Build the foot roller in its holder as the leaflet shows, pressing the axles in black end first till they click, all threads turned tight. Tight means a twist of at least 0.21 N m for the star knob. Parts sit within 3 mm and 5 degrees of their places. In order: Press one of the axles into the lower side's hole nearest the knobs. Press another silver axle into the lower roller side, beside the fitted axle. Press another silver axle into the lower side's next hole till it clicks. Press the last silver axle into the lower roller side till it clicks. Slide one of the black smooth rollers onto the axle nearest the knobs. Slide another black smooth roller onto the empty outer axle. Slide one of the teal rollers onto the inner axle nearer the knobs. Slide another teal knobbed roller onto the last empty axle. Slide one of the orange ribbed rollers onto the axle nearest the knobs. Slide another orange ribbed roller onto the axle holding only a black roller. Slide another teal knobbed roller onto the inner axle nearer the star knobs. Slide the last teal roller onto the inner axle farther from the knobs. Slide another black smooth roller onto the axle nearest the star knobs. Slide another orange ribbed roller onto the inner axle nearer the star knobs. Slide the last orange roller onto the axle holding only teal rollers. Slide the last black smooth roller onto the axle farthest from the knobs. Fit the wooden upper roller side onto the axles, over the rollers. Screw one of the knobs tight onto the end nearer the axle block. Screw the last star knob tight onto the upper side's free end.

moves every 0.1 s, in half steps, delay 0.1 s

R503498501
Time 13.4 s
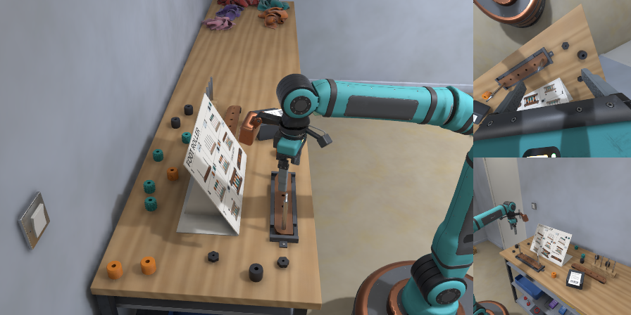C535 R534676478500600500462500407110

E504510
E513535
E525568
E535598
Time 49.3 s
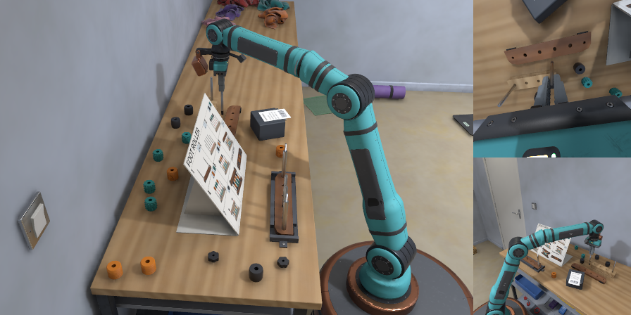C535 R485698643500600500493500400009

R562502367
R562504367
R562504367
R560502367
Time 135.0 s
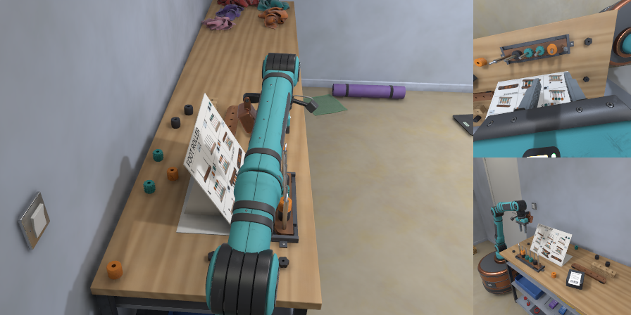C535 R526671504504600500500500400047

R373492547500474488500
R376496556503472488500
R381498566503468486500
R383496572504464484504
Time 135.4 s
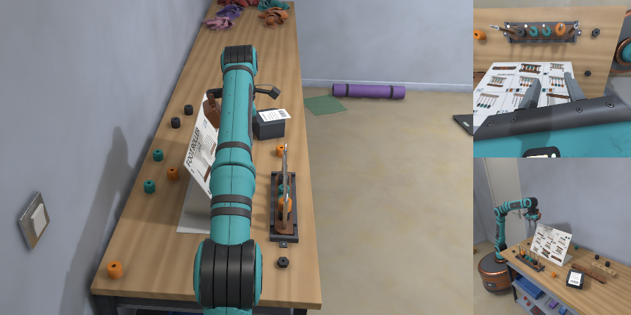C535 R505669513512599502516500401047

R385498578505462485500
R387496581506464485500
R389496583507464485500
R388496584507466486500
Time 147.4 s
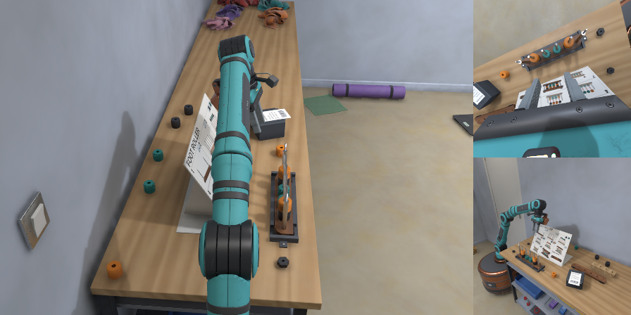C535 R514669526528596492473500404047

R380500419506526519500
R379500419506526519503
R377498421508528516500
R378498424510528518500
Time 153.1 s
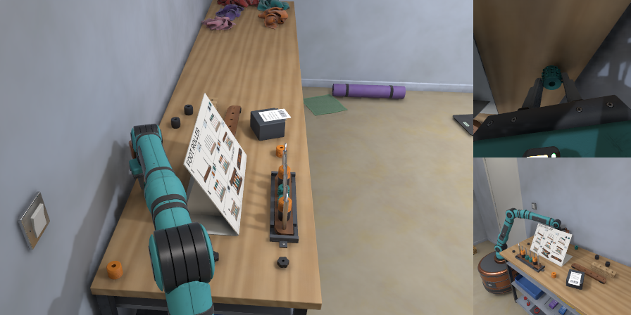C535 R425736542489597523410500456038

R534374490500484500500
R542366488500478500500
R545364488500478500500
R548364486500478500500
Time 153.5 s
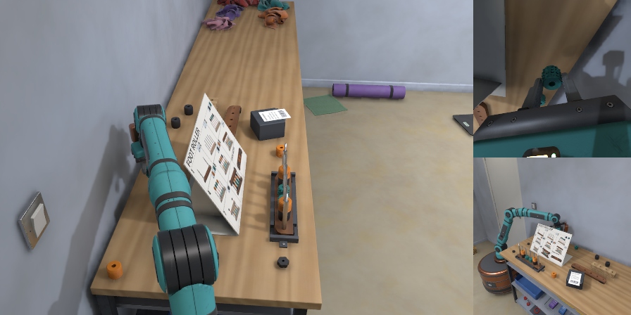C535 R429716541487597522414500449038

R546364487500476500500
R546362486500476500500
R548364486500476500500
R552366485500476500500
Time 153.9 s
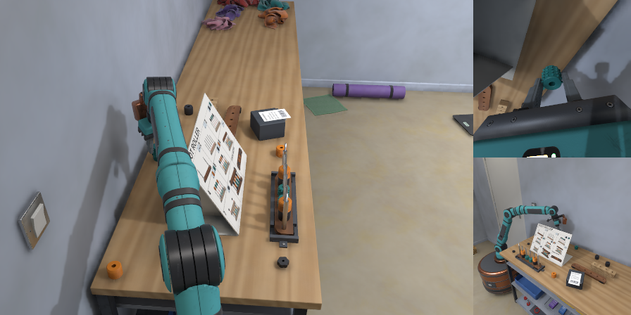C535 R437694539484597520422500438038

R560370482500474500500
R574380481500472500500
R589394475500470500500
R607418471500468500500
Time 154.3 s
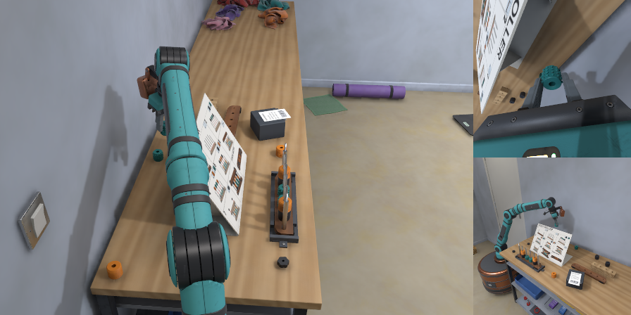C535 R446672537481597518432500427038

R622446467500468500500
R630478465500468500500
R632506466500470500500
R630530466499472498500
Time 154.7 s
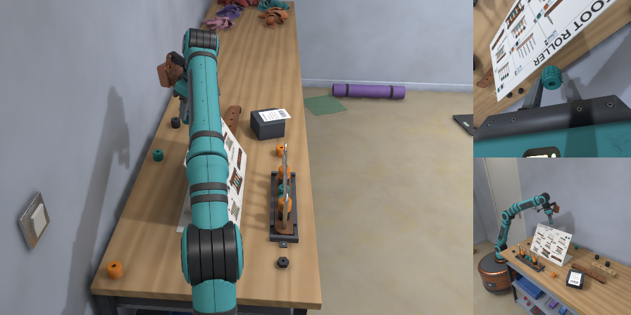C535 R465662533478596514447500415038

R629548468499474498500
R626558469499476498500
R624562469500476500500
R623564468500476500500
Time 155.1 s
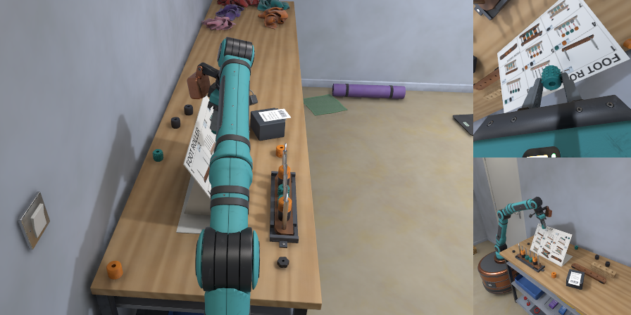C535 R487669528476597510461500408038

R622564466500478500500
R622566469499478498500
R622566469499478498500
R622566469499476498500
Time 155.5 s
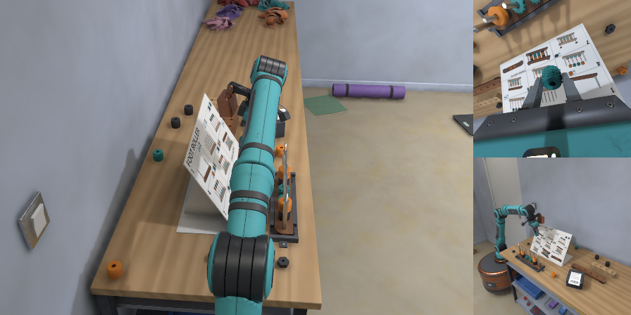C535 R508680523474596507474500403038

R622564467500478500500
R615560471500478500500
R601552474500482500500
R568536483500488498500
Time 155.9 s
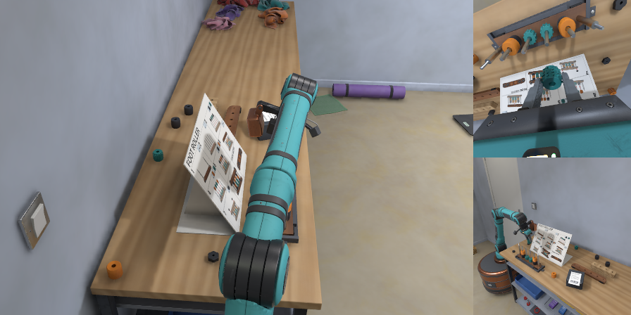C535 R528692518473596504487500401038

R535518488500494498500
hold
hold
R502496498
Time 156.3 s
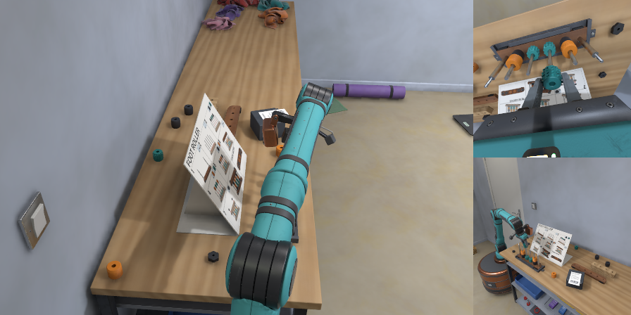C535 R536697516474597502493500400038

hold
R502500498
R502504498
R502512498
R502520498
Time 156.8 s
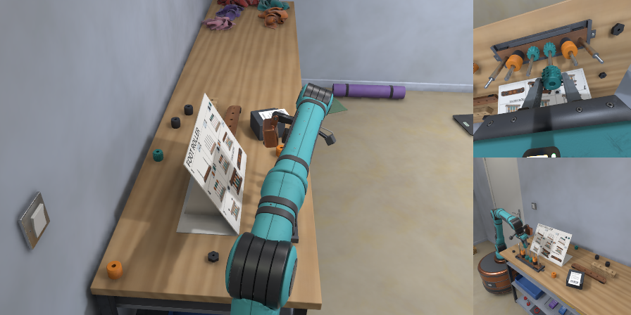C535 R536697516474597502493500400038

R500542496
R500570496
R500592498
R502604498
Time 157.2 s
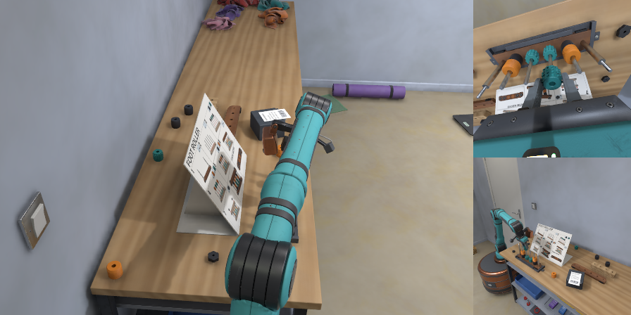C535 R536706516474597502493500400038

R502590498
R502562496
R502532496
hold
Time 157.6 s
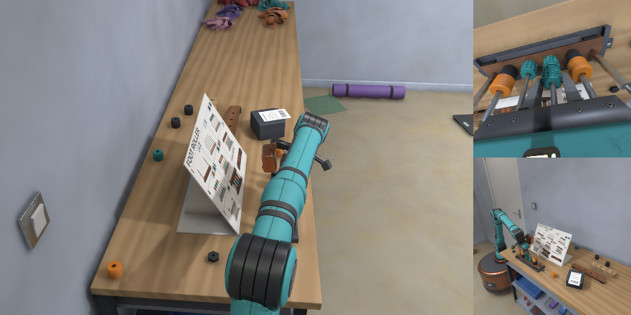C535 R536720516474597502493500400038

R500502498
hold
hold
hold
R502496498500500500510
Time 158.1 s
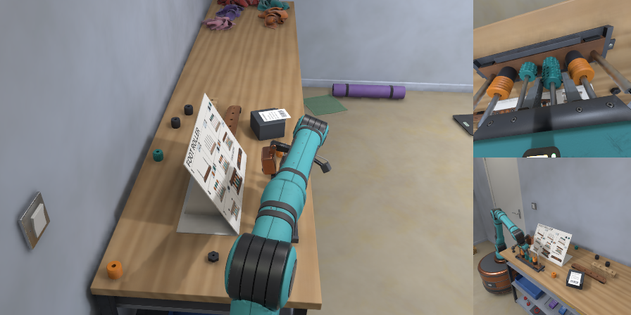C535 R536721516474597502493500400038

R502496498500500500506
hold
hold
R502492498
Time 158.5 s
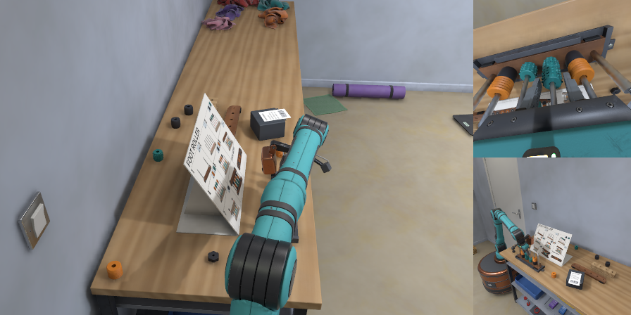C535 R536721516474597502493500400044

R502462498
R500426496
R493392490
R485378483
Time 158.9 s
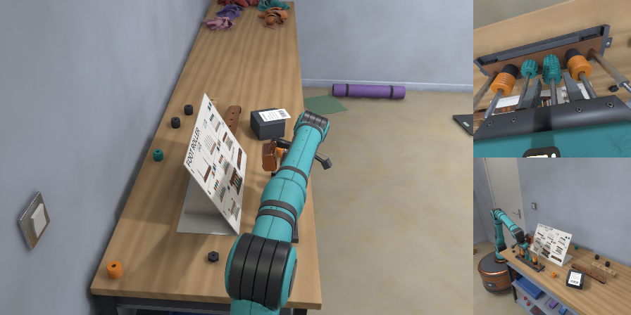C535 R536717516474597502493500400044

R461388461
R435412439
R412446418
R401472409
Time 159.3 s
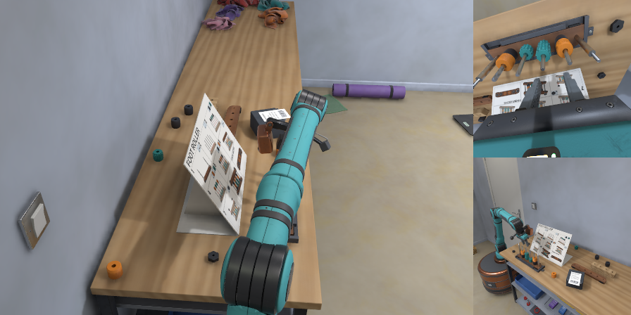C535 R531698511474597502493500400044

R395490406
R394496404
R394496404
R394498404
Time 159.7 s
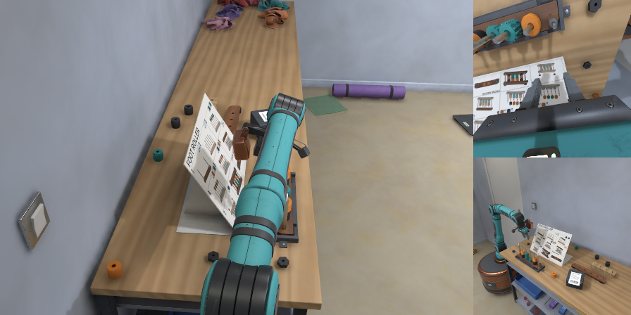C535 R513695496475597502493500400044

R393500408
R389504410
R385508412
R383510417
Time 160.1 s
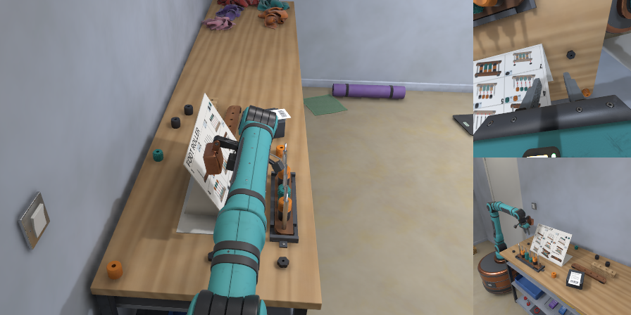C535 R495696481475597502493500400044

R382516423
R380520429
R377528437
R375532443
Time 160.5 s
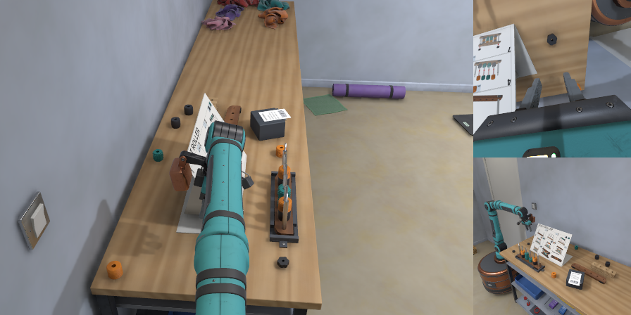C535 R475699468475597502493500400044

R382534455
R397534466
R432524479
R465510489
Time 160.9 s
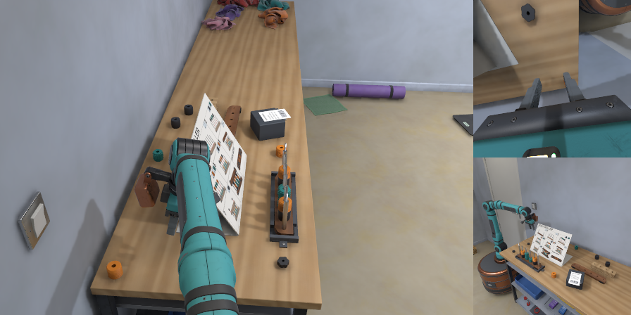C535 R455705460475597502492500400044

hold
hold
hold
R502498498
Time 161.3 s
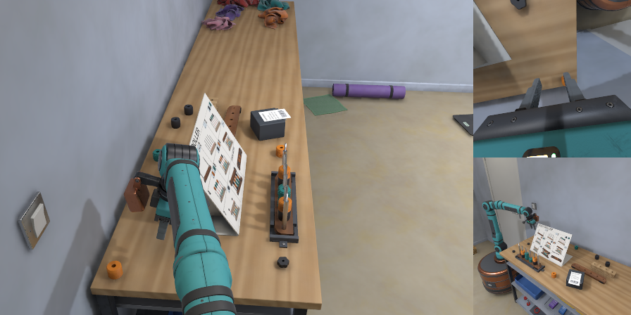C535 R451706459474597502493500400044

B496498500
B490494500
B482489500
B474484500
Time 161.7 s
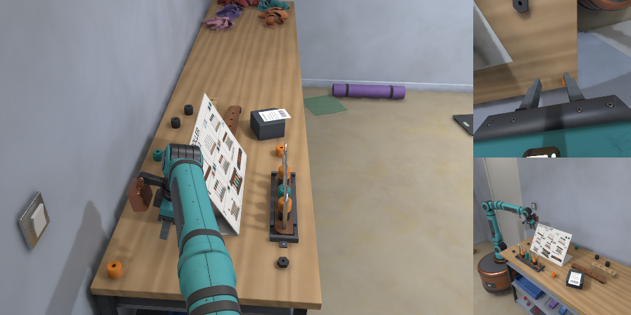C535 R454706459474597502493500400044

B467480501
B462476501
B456472500
B451469500
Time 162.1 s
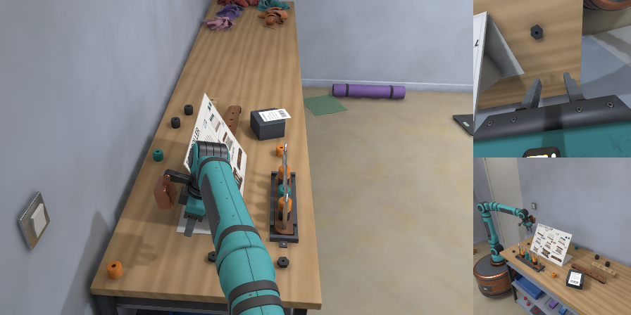C535 R471706462474597502493500400044

B446467501
B443465501
B441464500
B440463500
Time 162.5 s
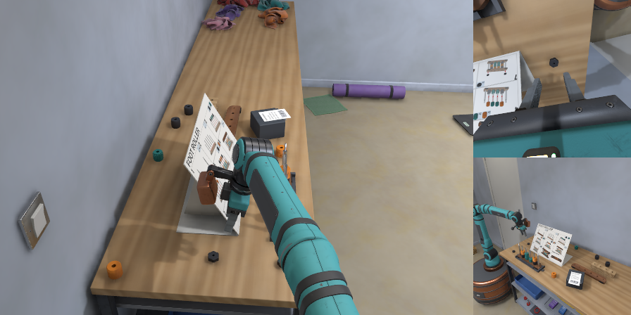C535 R498706466474597502493500400044

B440462501
B440463501
B441464500
B444466500
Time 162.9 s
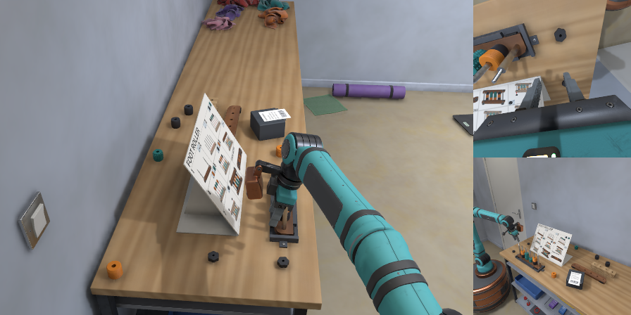C535 R527707471474597502493500400044

B448468501
B452470501
B457473500
B463477500
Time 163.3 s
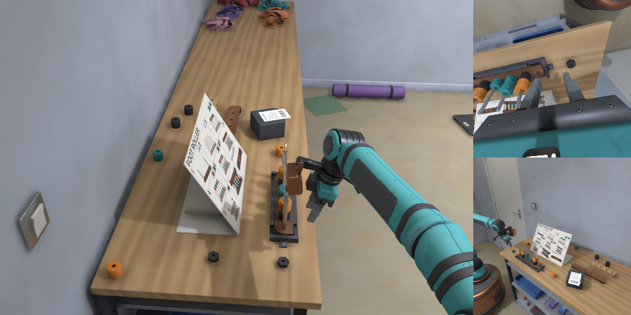C535 R552706476474597502493500400044

B469481500
B476485500
B484490500
B492495501
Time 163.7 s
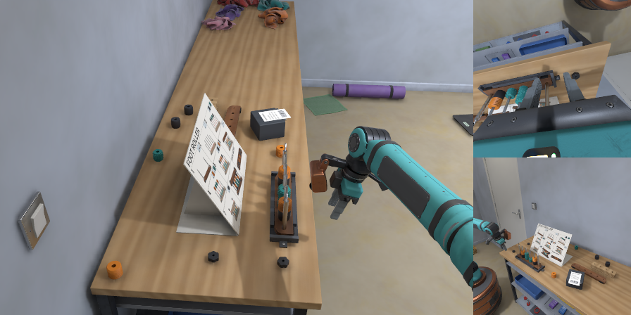C535 R567706478474597502493500400044

B498497500
B501495500
B502490500
B503485500
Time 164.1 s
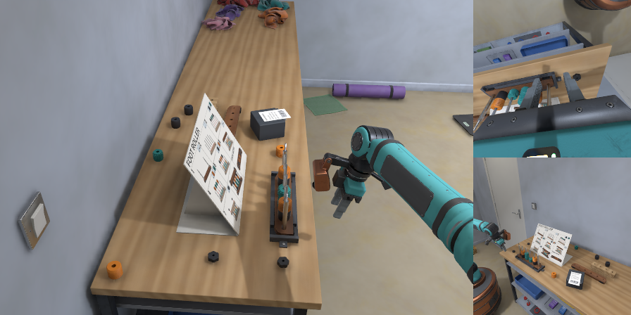C535 R568706479474597502493500400044

B504479500
B504474500
B505469500
B506464500
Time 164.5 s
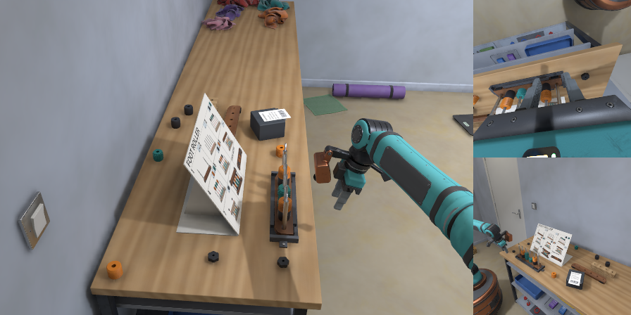C535 R570706489474597502493500400044

B507459500
B508454500
B509450500
B509447500
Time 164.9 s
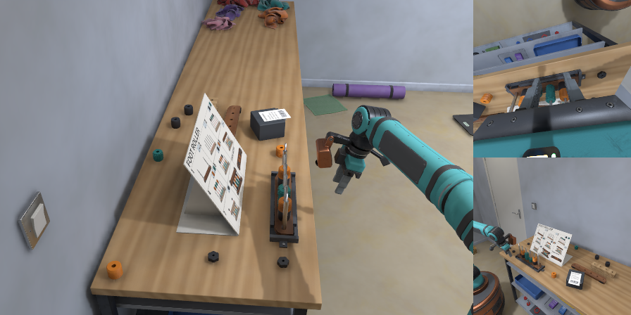C535 R574706507474597502493500400044

B510443500
B511439499
B511436499
B511434500
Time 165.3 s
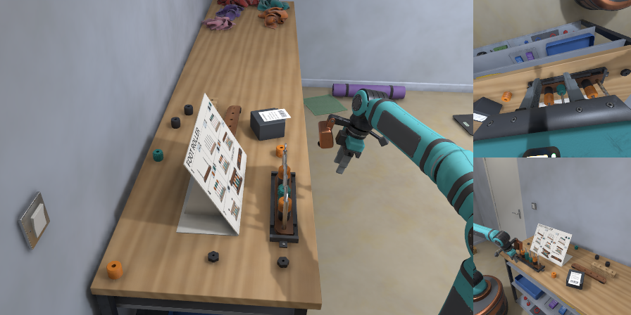C535 R580706532474597502493500400044

B512432500
B512430500
B512428500
B513427500
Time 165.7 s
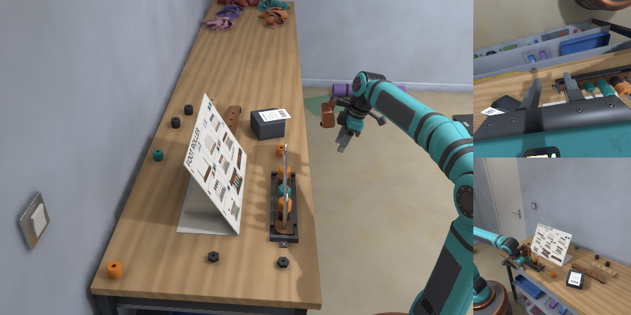C535 R586707561474597502493500400044

B513426499
B513425499
B512425500
B513426500
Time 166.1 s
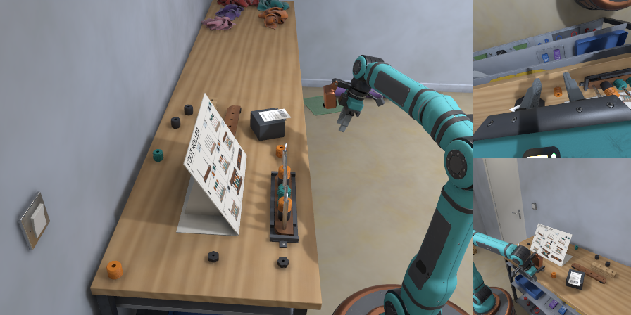C535 R593706593474597502493500400044

B513428500
B512429500
B512430500
B512432500
